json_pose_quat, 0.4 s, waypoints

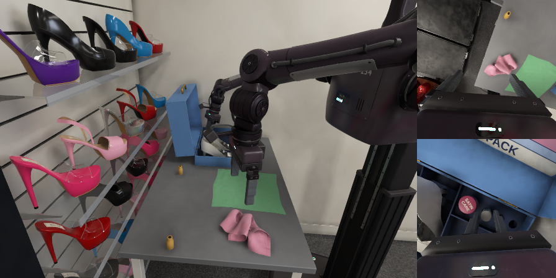R 454 -673 70, 25 7 -97, 26 -97 0, 31. L 526 153 275, 0 0 -100, 0 -100 0, 110. Base. Camera 706 627 629, -17 -89 -42, -98 18 2
{"right": {"position": [0.454, -0.673, 0.070], "rotation": [0.017, -0.983, -0.130, -0.127], "gripper": 0.031}, "left": {"position": [0.526, 0.153, 0.275], "rotation": [0.000, -1.000, 0.000, 0.001], "gripper": 0.110}, "base": [0.000, 0.000, 0.000]}

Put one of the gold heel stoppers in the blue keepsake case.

{"right": {"position": [0.409, -0.642, 0.157], "rotation": [0.016, -0.985, -0.118, -0.127]}, "left": {"position": [0.525, 0.153, 0.276]}}
